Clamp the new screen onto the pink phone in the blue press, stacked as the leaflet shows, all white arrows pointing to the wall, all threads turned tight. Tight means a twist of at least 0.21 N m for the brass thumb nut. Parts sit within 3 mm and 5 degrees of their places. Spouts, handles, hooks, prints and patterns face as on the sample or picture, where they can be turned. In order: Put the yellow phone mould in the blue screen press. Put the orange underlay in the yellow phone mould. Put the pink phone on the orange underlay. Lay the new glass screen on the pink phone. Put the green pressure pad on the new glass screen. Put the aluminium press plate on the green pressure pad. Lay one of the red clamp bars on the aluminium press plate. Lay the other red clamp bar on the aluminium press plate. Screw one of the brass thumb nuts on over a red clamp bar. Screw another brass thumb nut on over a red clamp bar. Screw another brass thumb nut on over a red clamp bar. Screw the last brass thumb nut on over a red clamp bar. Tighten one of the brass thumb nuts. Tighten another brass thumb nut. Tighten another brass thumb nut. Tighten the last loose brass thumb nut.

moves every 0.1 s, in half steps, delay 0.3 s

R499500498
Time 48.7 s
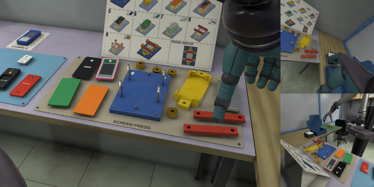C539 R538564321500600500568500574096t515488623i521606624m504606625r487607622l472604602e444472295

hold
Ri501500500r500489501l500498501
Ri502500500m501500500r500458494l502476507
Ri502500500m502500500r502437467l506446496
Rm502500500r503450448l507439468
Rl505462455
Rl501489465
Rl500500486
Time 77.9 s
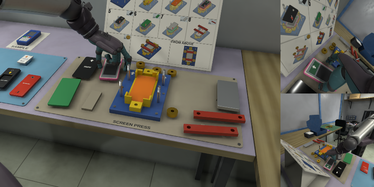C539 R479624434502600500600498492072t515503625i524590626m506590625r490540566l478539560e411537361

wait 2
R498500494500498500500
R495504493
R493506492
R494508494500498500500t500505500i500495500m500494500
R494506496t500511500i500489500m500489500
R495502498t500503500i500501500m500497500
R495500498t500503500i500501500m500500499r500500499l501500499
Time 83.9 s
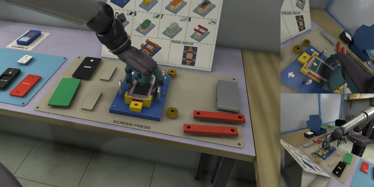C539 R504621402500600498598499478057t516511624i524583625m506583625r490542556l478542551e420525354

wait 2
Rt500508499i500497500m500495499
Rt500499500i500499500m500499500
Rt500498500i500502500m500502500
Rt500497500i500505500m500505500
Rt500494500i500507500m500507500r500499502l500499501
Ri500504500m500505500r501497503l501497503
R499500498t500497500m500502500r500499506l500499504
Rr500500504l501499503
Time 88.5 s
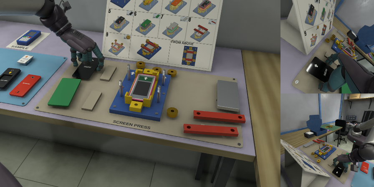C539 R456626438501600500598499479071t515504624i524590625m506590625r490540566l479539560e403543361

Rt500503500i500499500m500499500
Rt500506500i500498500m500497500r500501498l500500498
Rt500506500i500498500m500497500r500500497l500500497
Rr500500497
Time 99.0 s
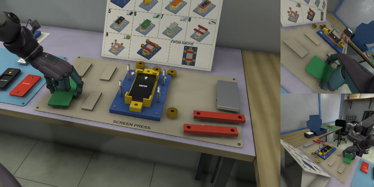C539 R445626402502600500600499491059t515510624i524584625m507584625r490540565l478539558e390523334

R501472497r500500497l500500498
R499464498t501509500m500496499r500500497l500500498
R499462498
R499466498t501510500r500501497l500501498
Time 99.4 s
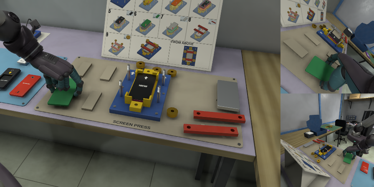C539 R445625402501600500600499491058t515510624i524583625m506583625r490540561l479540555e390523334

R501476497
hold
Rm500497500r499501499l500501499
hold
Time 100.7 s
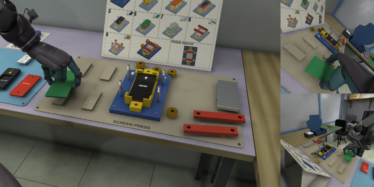C539 R445617402502600500600498491058t515510625i524583625m506583625r490543556l478542551e392519331

R613454500500508500500
R634480501502510499500
R643492502502510499500
R647496500502512499500
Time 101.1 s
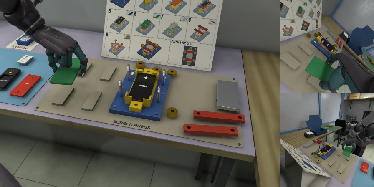C539 R453606402502600500599498489058t515510625i524583625m506583625r490543556l478542551e396514327

R647498500502510499500
R647500500502510499500
R642504500502508499500
R627524499502508499500
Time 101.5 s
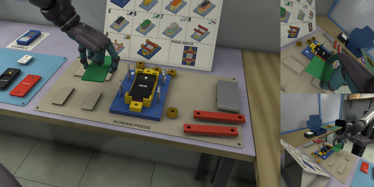C539 R476604403501600500599499483058t515510625i524583625m506583625r490543556l478542551e404514335

R604544499
R568554499
R533550499
R512534498
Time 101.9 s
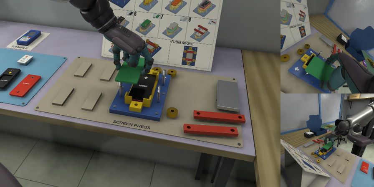C539 R498606403501600501598499478058t515510625i524583625m506583625r490543556l478542551e415517344

R501520497
hold
hold
R499500496
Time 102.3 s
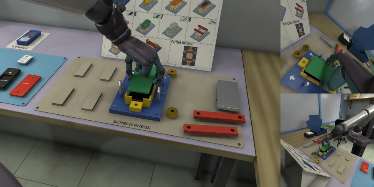C539 R504614403501600501598499478058t515510625i524583625m506583625r490543556l478542551e419522351

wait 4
R501508497
R501518496501500502500
R501526496
R501524496
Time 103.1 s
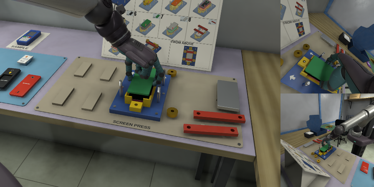C539 R504615403502600501598499478058t515510625i524583625m506583625r490543556l478542551e419522351

hold
R499506498
hold
hold
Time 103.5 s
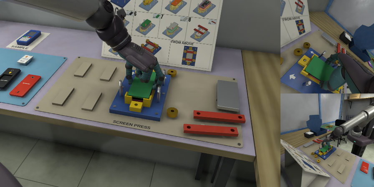C539 R504619403501600501598499478058t515510625i524583625m506583625r490543556l478542551e419524353

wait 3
Rt500505500i499497500m500498500
Rt500499500i500499500m500499500
Rt500498500i500502500m500502500
Rt500496500i500504500m500505500
Rt500495500i500507500m500507500r500499502l500499502
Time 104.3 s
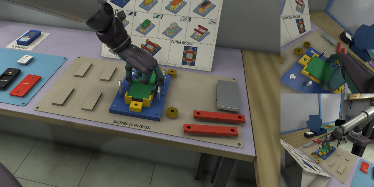C539 R504620403501600501598499478059t515510625i524583625m506584625r490543556l478542551e419524353

Ri500505500m500505500r500497503l500498504
Rm500502500r500499505l500499503
Rr500499503l501499505
R501488497
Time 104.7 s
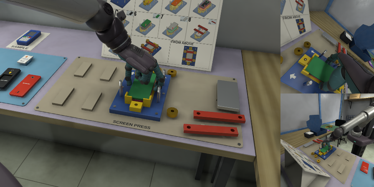C539 R504620403501600501598499478069t515505625i524589626m507589625r490542557l478541552e419524353

R501470497r500499505l501499504
R506440498l500500502
R509408497r500500504
R537400495t500498500i500502500m500502500
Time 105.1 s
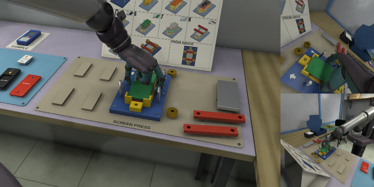C539 R504619403501600501598500478072t515503625i524590625m507590625r490541561l479539558e419524353

R575414495498500501500
R614444493t500499500
R638472493
R646488492
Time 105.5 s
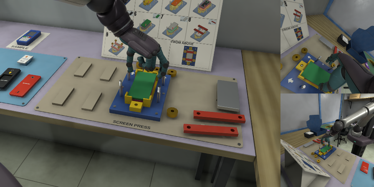C539 R507606403501600502598499478073t515502625i524591626m507591625r490540566l478539559e420519348

R648496492499500498500
R650498491
R649498489
R647504490
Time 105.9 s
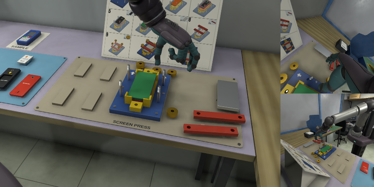C539 R529601402500600500597500478075t515502625i524592626m507592625r490540566l478539559e433520352

R647510490499500498500
R627534493
R595566493
R557586494
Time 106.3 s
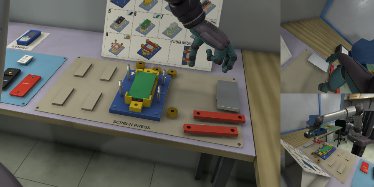C539 R553601401501600499597499478075t515502625i524592626m507592625r490540566l478539559e451527356

R526582497
R510558499
hold
hold
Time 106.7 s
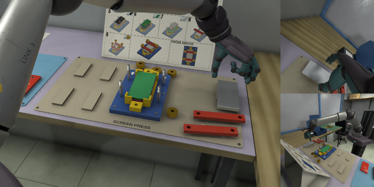C539 R568611400501600499597499478075t515502625i524592625m507592625r490540566l479539559e465537359

R499502496
hold
hold
hold
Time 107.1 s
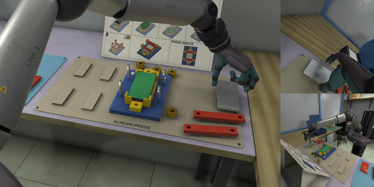C539 R569617400501600499597498478075t515502625i524592625m507592625r490540566l478539559e467540361

hold
R501510497
R502524499
R502536499
R502540499502500499500
R499534498
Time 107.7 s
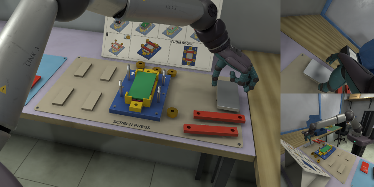C539 R569618400502600499597498478075t515502625i524592625m507592625r490540566l479539559e467540361

R499528498
hold
R499506498
hold
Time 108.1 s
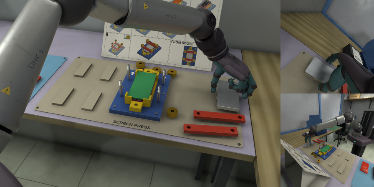C539 R569624401502600500597498478075t515502625i524592625m507592625r490540566l478539559e468543362

Rt500505500i500494500m500494500
Rt500511500i500488500m500488500
Rt500511500i500489500m500488500
Rt500510500i500495500m500494500
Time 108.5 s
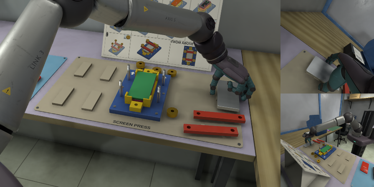C539 R569625401502600500597498478075t515502625i524591626m507592625r490540566l479539559e468544363

Rt500503500i499499500m500499500
Rt501512499i499495499m500495498r500500498l500500498
Rt501521498i499490499m499490498r500500497
Rt501523497i499489499m499489498l501500497
Rt501524497i499487499m500487498r500500497
R499492498r500500497l501501498
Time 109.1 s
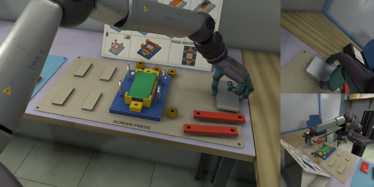C539 R569625401502600500597498478058t515510625i524583625m507583625r490540565l478539558e468544363

R499486498i499487499r500500497l501501498
R499472498t501524496r500500497l500500498
R501462497m499488497l500500498
R501460496r500501497l500500498
R501464496
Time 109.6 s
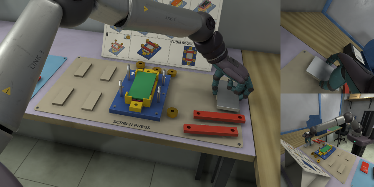C539 R569625401502600500597498478057t515510625i524582625m507582625r490540561l479540555e467544362

R499474496l500501498
R499484498r499501499
hold
hold
